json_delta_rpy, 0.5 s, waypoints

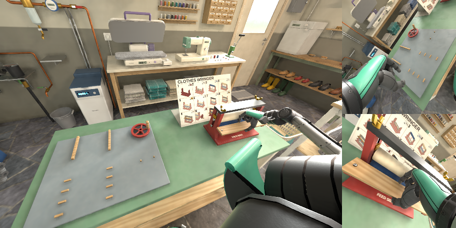R 260 -693 102, 18 -2 -98, 93 -31 17, 30, tips 14 16 124, 15 76 125, 6 45 63, -10 43 56, -22 41 51. L 420 198 252, 0 1 -100, -73 68 1, 14, tips 15 -27 124, 15 -68 125, 7 -43 74, -10 -41 66, -22 -39 59. Base. Head -36 35. Camera 109 -52 567, 61 -48 -63, -59 -81 5

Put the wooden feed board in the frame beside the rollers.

{"right": {"position": {"x": 0.0, "y": 0.1, "z": -2.2}, "rotation": {"roll": 0.0, "pitch": 0.1, "yaw": 0.0}, "grip": 0.33, "thumb": {"thumb_x": 0.5, "thumb_y": -0.6, "thumb_z": 0.0}, "index": {"index_x": 0.2, "index_y": 1.5, "index_z": 0.2}, "middle": {"middle_x": 0.0, "middle_y": 0.1, "middle_z": 0.0}, "ring": {"ring_x": -0.1, "ring_y": 0.2, "ring_z": -0.1}, "little": {"little_x": 0.3, "little_y": 0.0, "little_z": -0.1}}, "left": {"position": {"x": 0.0, "y": 0.4, "z": -0.1}, "grip": 0.15, "thumb": {"thumb_x": -0.1, "thumb_y": -0.1, "thumb_z": 0.0}, "index": {"index_x": -0.3, "index_y": 0.8, "index_z": 0.0}, "middle": {"middle_x": 0.0, "middle_y": 0.0, "middle_z": 0.2}, "ring": {"ring_x": 0.0, "ring_y": 0.0, "ring_z": 0.1}, "little": {"little_x": 0.2, "little_y": 0.0, "little_z": 0.0}}}
